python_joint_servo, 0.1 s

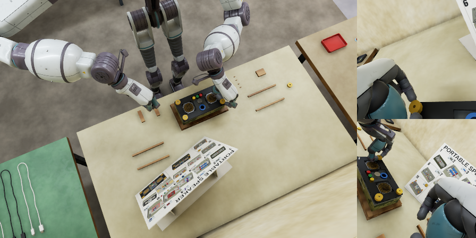R joints 43 79 -54 139 54 -54 31, 439 -238 193, -1 0 -100, 83 55 0, 15, tips 24 34 133, 26 83 135, 9 55 92. L joints 23 23 -40 123 -8 -106 66, 534 103 75, 3 1 -100, -87 -49 -2, 11, tips 24 -36 132, 26 -80 135, 8 -55 90. Torso joints 568. Base. Camera 861 -262 1185, -29 12 -95, 41 91 -1
right.servo_j([0.756, 1.371, -0.935, 2.432, 0.937, -0.938, 0.544])
right.gripper.move(0.015)
right.move_thumb(0.024, 0.034, 0.133)
right.move_index(0.026, 0.083, 0.135)
right.move_middle(0.009, 0.055, 0.092)
left.servo_j([0.401, 0.393, -0.691, 2.146, -0.145, -1.857, 1.158])
left.gripper.move(0.011)
left.move_thumb(0.024, -0.036, 0.132)
left.move_index(0.026, -0.080, 0.135)
left.move_middle(0.008, -0.055, 0.090)
torso.move(0.568)
base.move(0.000, 0.000, 0.000)

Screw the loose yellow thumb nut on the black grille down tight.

right.gripper.move(0.014)
right.move_thumb(0.024, 0.033, 0.133)
left.gripper.move(0.000)
left.move_thumb(0.024, -0.042, 0.132)
left.move_index(0.027, -0.073, 0.134)
left.move_middle(0.008, -0.055, 0.089)
